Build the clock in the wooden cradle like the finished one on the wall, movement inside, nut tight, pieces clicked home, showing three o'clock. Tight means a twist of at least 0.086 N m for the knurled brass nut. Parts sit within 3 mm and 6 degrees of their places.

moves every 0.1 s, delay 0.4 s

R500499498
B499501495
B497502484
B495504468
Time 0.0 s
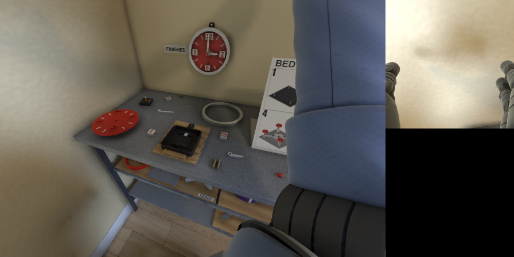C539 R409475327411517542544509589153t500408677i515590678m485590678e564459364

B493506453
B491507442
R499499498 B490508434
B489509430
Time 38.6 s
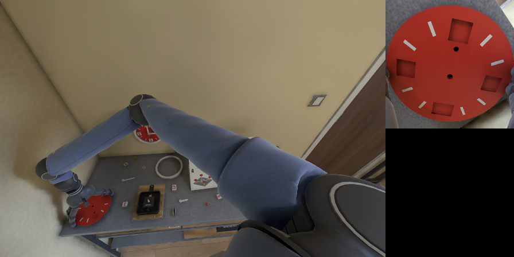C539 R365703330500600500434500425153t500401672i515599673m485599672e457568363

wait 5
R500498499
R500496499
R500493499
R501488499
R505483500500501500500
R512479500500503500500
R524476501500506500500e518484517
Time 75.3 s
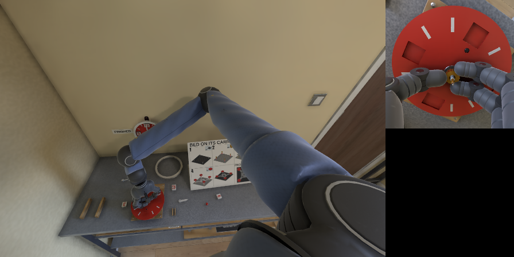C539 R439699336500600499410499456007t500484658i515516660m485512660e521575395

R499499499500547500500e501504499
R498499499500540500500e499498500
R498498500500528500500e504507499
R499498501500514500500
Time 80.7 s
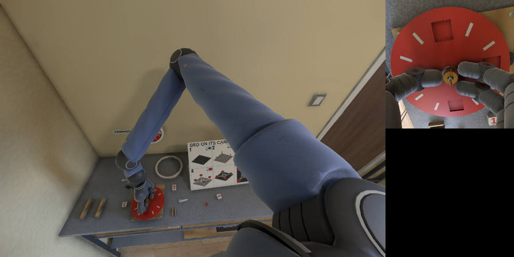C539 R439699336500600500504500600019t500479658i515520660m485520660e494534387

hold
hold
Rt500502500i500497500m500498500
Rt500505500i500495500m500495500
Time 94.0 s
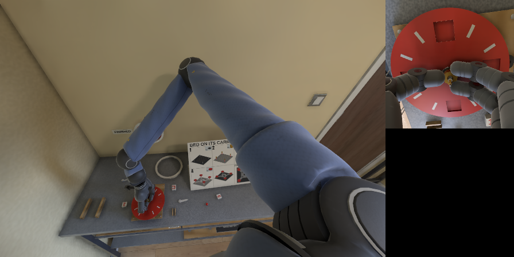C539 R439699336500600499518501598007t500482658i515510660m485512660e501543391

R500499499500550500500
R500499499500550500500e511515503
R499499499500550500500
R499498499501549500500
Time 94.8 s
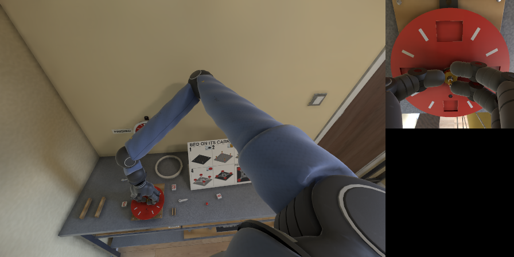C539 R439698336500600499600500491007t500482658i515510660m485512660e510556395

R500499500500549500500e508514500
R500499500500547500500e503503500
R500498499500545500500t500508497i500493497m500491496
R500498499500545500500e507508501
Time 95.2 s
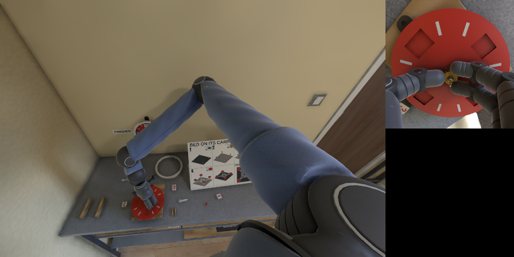C539 R439699336500600500568500427007t500482658i515510660m485512660e514563395

R500499500500547500500
R500499500500549500500
R500499499500550500500e506513499
R500499500500549499500
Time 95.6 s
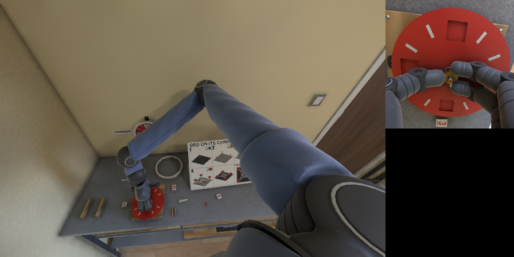C539 R439699336499600500506500400006t500482659i515510660m485512661e517567396

R500499500500550499500
R500499500500550500500e509513500
R500499500500550500500
R500499500500550500500
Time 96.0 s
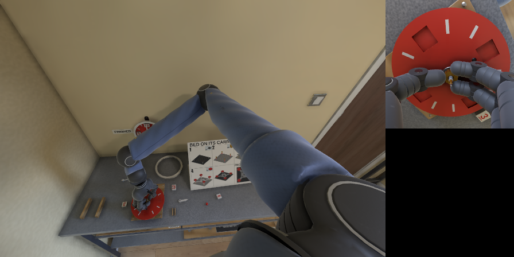C539 R439699336500600500438500421006t500483659i515510661m485512661e519572396

R500499500501549500500e507510500
R500499500501549500500
R500499500500550500500
R500499500500546500500e505505500
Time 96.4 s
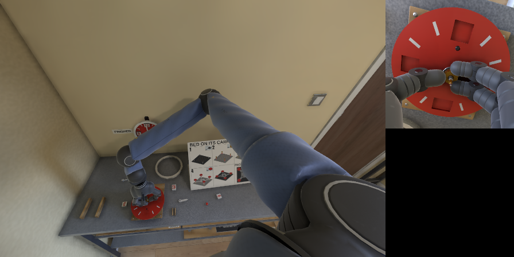C539 R439699336500600500401500483006t500483659i515510661m485512661e521577396

R499499500500534500500e497488502
R499499500500524500500
R500499500500517500500e509513499
R500499500500509500500
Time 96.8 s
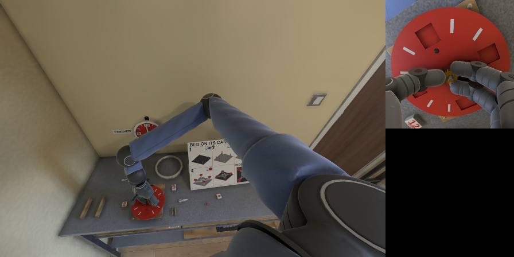C539 R440699336500600500415500553006t500482659i515510661m485511661e523582395

hold
hold
Rt500507496i500495497m500493496
Rt500503498i500498499m500497498
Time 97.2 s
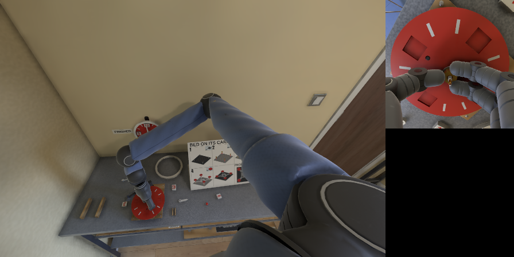C539 R440699336500600500437500578006t500482659i515509661m485511661e523582395

Rt500499500i500501500m500501500
Rt500498500i500502500m500502500
Rt500497500i500503500m500503500
Rt500497500i500504500m500504500
Rt500495500i500511499m500508499
Rt500497499i500511499
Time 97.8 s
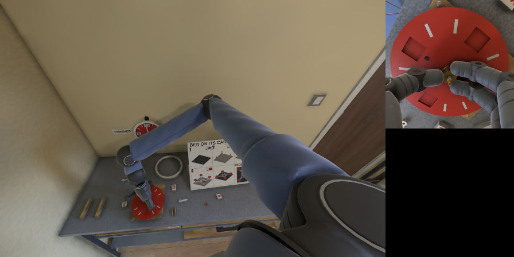C539 R439699336500600500438500579009t500480659i515510661m485512661e524584395

Rt500501499i500506499
Rt500503499i500501500m500501500
R500499499500499500500t500503500
R500499499500490500500e498492501
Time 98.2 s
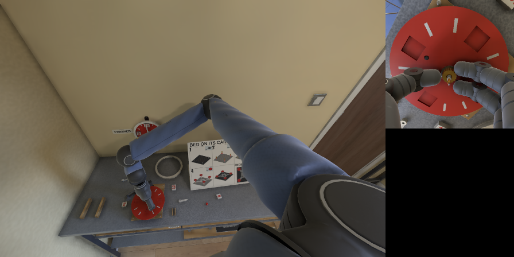C539 R439699336500600500438500578017t500476659i515515660m485516661e524583395

R500499499500478500500
R499498499500465500500e497488502
R500499498500456500500
R499498499500451500500
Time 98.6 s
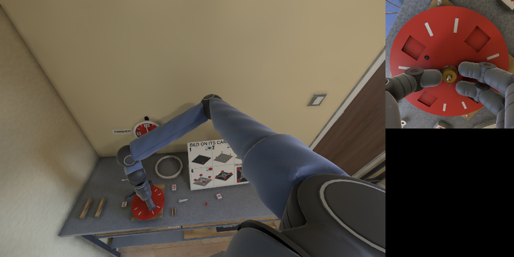C539 R439699336500600500436500577021t500478659i515521660m485520660e524583395

R499499499500450500500e498488502
R499499500500450500500
R500499499500451500500e496487501
R500499499500451500500
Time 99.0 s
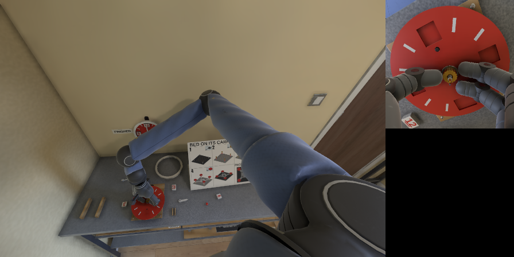C539 R440699336500600500405500533020t500478659i515521660m485520660e522578395

R500498499500450500500
R500499499500450500500e496486501
R499498500500451500500
R498498499500451500500
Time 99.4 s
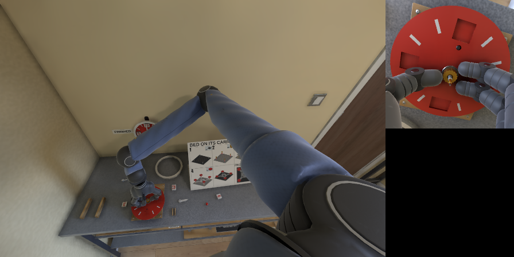C539 R439699336500600500408500461020t500478659i515521660m485520660e519573396

R499499498500450500500e493488499
R500499499500450500500
R500499499500451500500
R499499499500451500500e493486499
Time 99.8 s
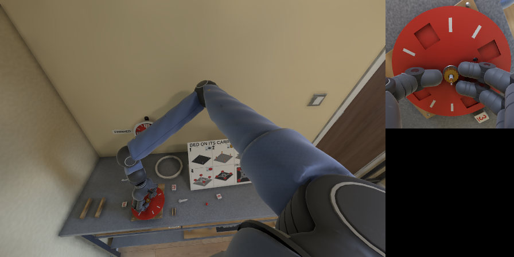C539 R439699337500600500458500409020t500478659i515521660m485520660e517567396

R499498498500451500500
R499499498500450500500
R499499498500450500500e492485499
R500499499500451500500
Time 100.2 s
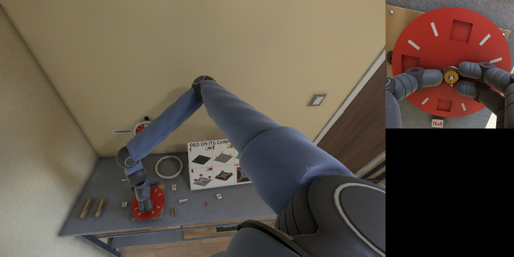C539 R439699337500600500530500405020t500478659i515521660m485520660e514562395

R500498498500450500500
R499498498500450500500e491485497
R500499499500451500500
R499499498500451500500e489484496
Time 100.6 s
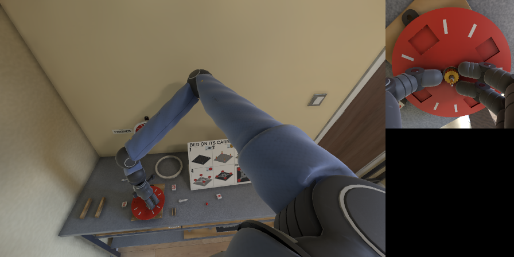C539 R439699336500600500586500450020t500478659i515521660m485520660e509555394

R500499498500451500500
R499498499500450500500
R500499498500450500500e490486495
R500499498500451500500
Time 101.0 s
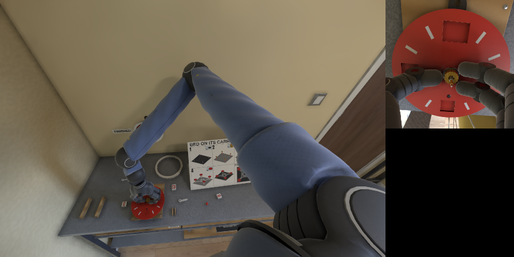C539 R439698336500600500599500512020t500478659i515521660m485520660e505548393

R500499499500451500500e487483493
R501499499500450500500
R500498499500451500500
R500499498500451500500
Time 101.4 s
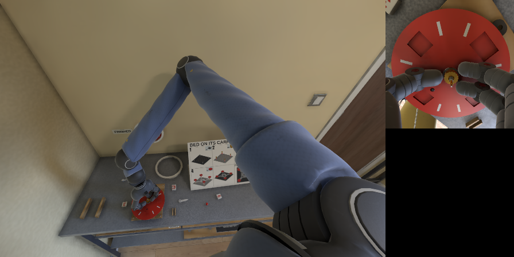C539 R439699336500600500559500581020t500478659i515521660m485520660e500541391

R500498499500455500500e494493496
R500498499500463500500
R501499499500477500500
R500499499500490500500
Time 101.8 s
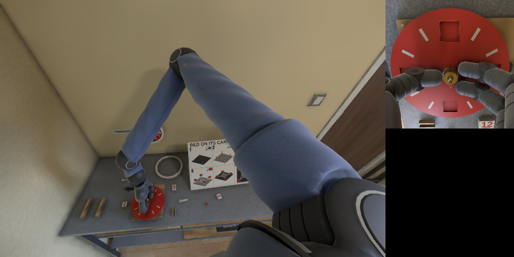C539 R439699336500600500490500599020t500478659i515521660m485520660e494535387

hold
hold
hold
Rt500504500i500495500m500495500
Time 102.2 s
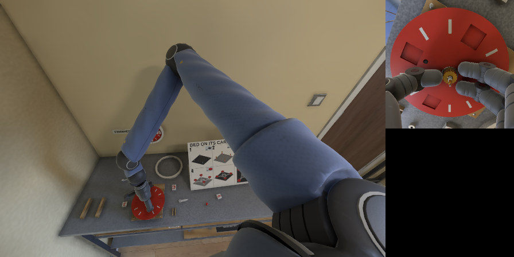C539 R440699336500600500446500584020t500478659i515521660m485520660e491531386

hold
Rt500504500i500495500m500495500
Rt500498499i500495500m500495500
Ri500495500m500495500
Ri500495500m500501500
Ri500495500m500501500
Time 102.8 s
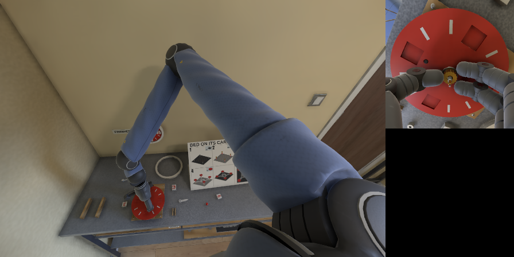C539 R440699336500600500446500584015t500480659i515517660m485517660e491531386

Ri500495500
Rt500503499i500499499m500498499
Rt500506498i500498498m500495498
Rt500505499
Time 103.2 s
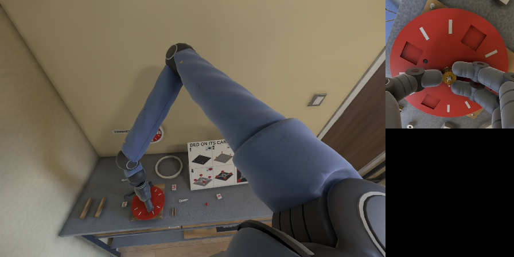C539 R439699336500600500446500584012t500478658i515512660m485513660e491531386

Rt500504499
Rt500504499i500497499m500495498
Rt500505498m500494497
hold
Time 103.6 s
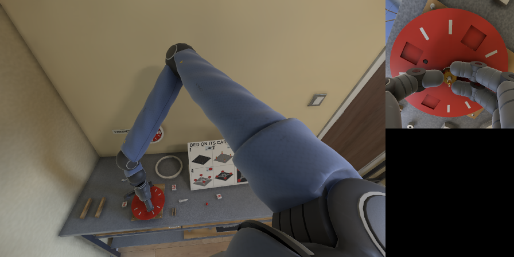C539 R439699336500600500446500584009t500481658i515509660m485514660e491531386

Rt500506498i500497499m500493497
R500500499500508500500
R501500499500520500500e518520511
R501500499500533500500t500506497i500496498m500492496e526532515
R501500499500542500500t500507497m500491496
R501500499500548500500t500507496i500495497
R500499499500550499500m500492496
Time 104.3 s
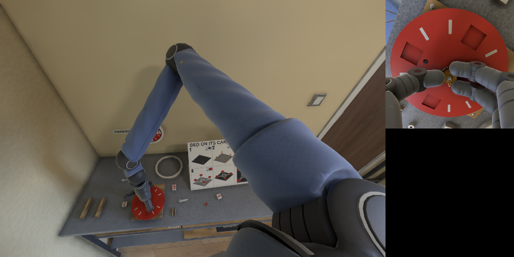C539 R439699336500600500449500586007t500482658i515509660m485514660e492531386

R500499499500550499500t500508497i500494498m500491496
R500500499501550500500m500491495
R500500499501550500500
R500500499500550500500e511516505
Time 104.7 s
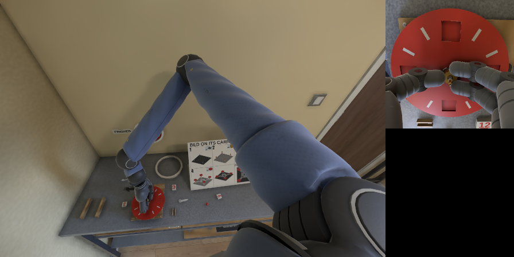C539 R439699336500600500495500600006t500482658i515509659m485513661e500542391

R500500499500550500500
R500500499500549500500
R500500499500549500500e511515503
R500499499501550500500
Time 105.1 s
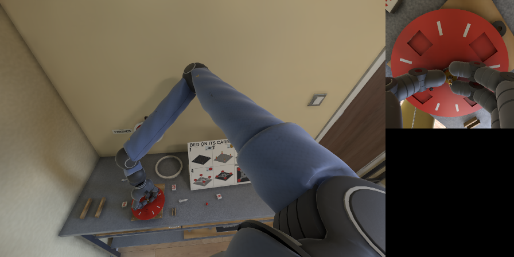C539 R439699336500600500571500571005t500483658i515508660m485512661e506550393

R500499499501549499500
R500500499500550500500
R500500500500550500500e513516503
R500500500500549500500
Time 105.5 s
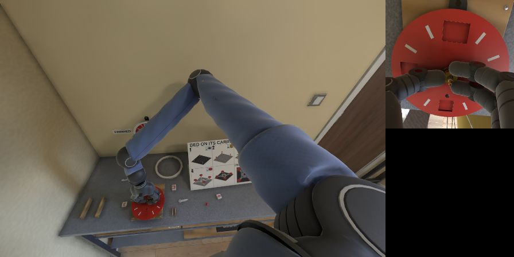C539 R439699336500600499600500505005t500483658i515508660m485512661e510556395

R500499500500549500500
R500499500500548500500e506509500
R500500499500546499500e502501501
R500499499500545500500
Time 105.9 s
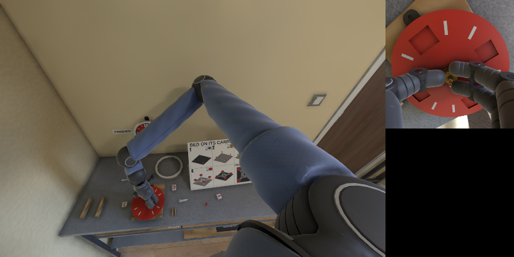C539 R439699336500600500583500444005t500483658i515508660m485513661e514562396

R500499499500546500500e508510501
R500499500500548500500
R500499500500549500500
R500500500500550500500e509514500
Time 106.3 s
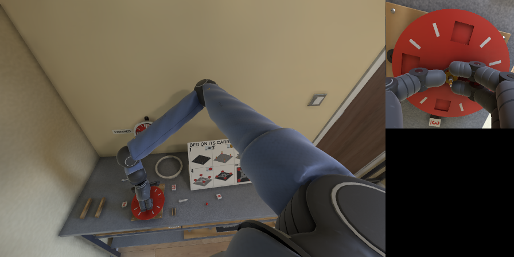C539 R439699337500600500525500403005t500483658i515508660m485513661e516566396

R500499500500550500500i500495498m500490493
R500499500500550500500
R500499501500550500500e507512499
R500499501501549500500
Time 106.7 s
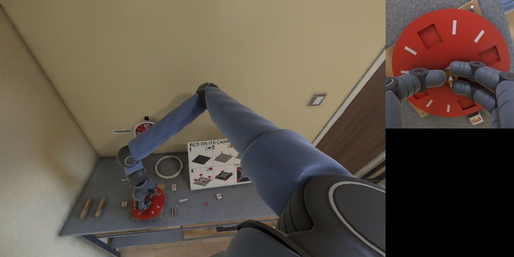C539 R440699336500600500449500414005t500483658i515508660m485513661e519571396

R499499501501550500500
R499499501500550500500e507511499
R500499501500550500500t500506497i500496499m500490494
R500499501501548500500t500504498i500498500m500492495
